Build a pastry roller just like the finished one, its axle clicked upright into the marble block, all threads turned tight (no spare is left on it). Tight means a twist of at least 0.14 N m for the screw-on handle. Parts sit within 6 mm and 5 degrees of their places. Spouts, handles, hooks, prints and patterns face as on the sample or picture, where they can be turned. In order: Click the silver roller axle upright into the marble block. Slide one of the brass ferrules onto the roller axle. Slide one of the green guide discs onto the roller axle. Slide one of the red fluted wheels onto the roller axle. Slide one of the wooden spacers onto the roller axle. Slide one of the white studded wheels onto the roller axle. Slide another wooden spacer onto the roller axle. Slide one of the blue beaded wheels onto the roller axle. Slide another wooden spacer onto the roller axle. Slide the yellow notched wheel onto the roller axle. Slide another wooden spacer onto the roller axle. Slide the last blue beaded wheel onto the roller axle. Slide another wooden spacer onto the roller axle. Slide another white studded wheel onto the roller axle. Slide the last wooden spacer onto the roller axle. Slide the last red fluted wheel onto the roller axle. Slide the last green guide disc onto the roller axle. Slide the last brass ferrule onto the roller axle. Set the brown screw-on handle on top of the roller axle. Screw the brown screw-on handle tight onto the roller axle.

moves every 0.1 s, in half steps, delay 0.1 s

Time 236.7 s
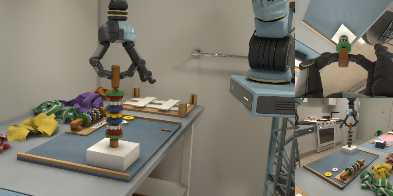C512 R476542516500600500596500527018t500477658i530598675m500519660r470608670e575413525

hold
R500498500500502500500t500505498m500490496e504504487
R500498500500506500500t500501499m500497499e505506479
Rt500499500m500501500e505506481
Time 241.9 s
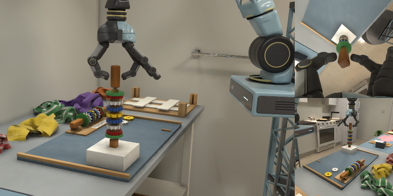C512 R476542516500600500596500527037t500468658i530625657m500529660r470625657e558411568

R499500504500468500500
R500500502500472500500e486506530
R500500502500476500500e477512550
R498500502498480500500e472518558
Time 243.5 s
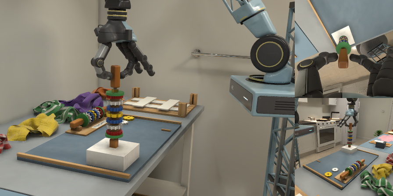C512 R476542517500600500573500568029t500472658i530625657m500525660r470625657e546420592

Rm500495500e490510516
Rt500503500m500495500
R500498500t500504500m500495500e490512518
R500498498500506500500t500502498i500499501m500496498r500499501e490510516
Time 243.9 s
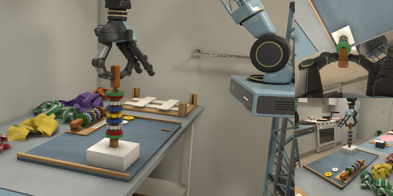C512 R476542517500600500573500569022t500475659i530625657m500520660r470625657e545421595

R500500500500514500500t500507495i500494505m500488493r500494505e492510515
R500500500500534500500t500511492i500493506m500480487r500493506e497502505
R502498500500556500500t500512493i500492506m500479487r500492506
R502498498500578500500t500514494i500492506m500478488r500492506
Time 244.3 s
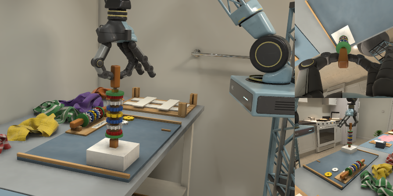C512 R476542517500600500581500559018t500477657i530620661m500518659r470620661e543423597

R502496498500592500500i500492506r500492506
R500496498500596500500i500492505r500492505
R500498500500594502500t500513493i500492505r500492505
R502498500500592502500i500492505m500478487r500492505
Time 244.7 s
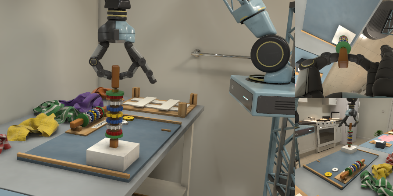C512 R476542516501600500600499499018t500477658i530611668m500518660r470611667e547418589

R502498500500594502500i500492505r500492505
R500498500500594500500i500492505r500492505
R502498500500592500500i500493504r500493504
R502498500500592500500
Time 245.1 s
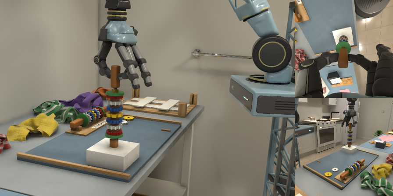C512 R476542516500600500575500434018t500477658i530601673m500518660r470601673e552414581

R502498500500594502500
R502498500502594502500
R502498500502592500500
R502498500500590500500
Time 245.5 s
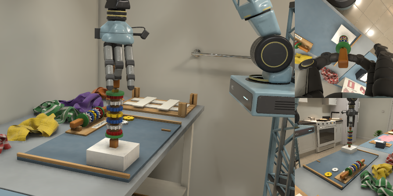C512 R476542516500600500515500401018t500477658i530597676m500518660r470597676e556412574

R502498500500590500500
R502498500500590500500
R502498500502590500500
R504498499502588500500
